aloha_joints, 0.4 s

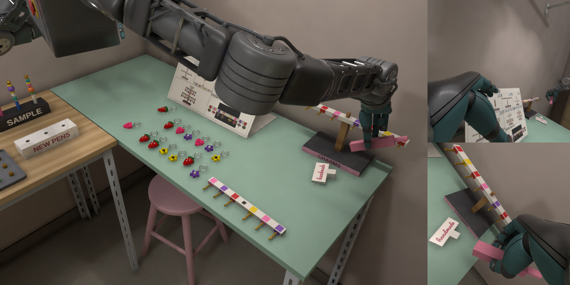R joints 44 74 -60 84 76 -45 -22, 546 -535 189, -5 -29 -96, 89 42 -18, 16, tips 16 31 123, 24 62 125, 6 62 125, -10 43 56. L joints -52 4 40 140 109 -69 -29, 242 254 311, 15 -84 -52, -92 7 -38, 96, tips 15 12 123, 21 -106 124, 4 -106 125, -13 -107 122. Torso joints 496. Base. Camera -165 -914 724, 42 67 -61, 85 -53 0
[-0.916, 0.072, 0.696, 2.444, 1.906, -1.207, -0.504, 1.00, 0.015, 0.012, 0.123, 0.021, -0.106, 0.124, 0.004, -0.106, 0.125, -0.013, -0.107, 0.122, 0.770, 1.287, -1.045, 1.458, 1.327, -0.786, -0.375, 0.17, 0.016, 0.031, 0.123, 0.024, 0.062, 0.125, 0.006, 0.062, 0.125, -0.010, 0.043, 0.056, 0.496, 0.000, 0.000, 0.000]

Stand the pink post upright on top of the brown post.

[-0.916, 0.073, 0.696, 2.444, 1.907, -1.207, -0.503, 1.00, 0.015, 0.012, 0.123, 0.021, -0.106, 0.124, 0.004, -0.106, 0.125, -0.013, -0.107, 0.122, 0.837, 1.216, -1.060, 1.615, 0.798, -0.886, -0.061, 0.02, 0.018, 0.054, 0.116, 0.022, 0.050, 0.121, 0.005, 0.051, 0.120, -0.010, 0.043, 0.056, 0.496, 0.000, 0.000, 0.000]
